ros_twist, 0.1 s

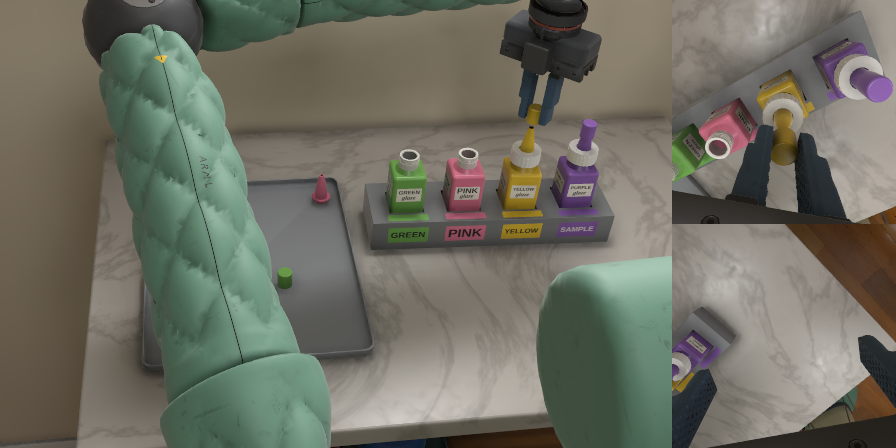R 760 -237 281, 0 0 -100, -34 -94 0, 110. L 769 28 193, 0 0 -100, -51 -86 0, 18. Camera -261 214 829, 77 5 -64, 10 -99 4

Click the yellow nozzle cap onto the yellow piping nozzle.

right_twist: {linear: {x: 0.000, y: 0.000, z: 0.000}, angular: {x: 0.00, y: 0.00, z: 0.00}}
right_gripper: {position: 0.110}
left_twist: {linear: {x: -0.010, y: -0.001, z: -0.025}, angular: {x: 0.00, y: 0.00, z: 0.00}}
left_gripper: {position: 0.000}
